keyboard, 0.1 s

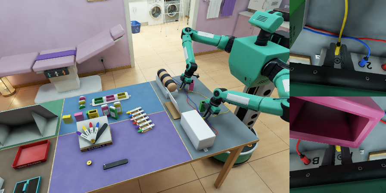R 285 862 1158, -33 94 -9, 26 0 -96, 13. L 389 860 798, -33 94 -9, 27 1 -96, 13. Base. Camera 1732, -3 63 78, 100 5 0

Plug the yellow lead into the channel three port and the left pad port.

R> a2 x12 L> a2 s2 x13
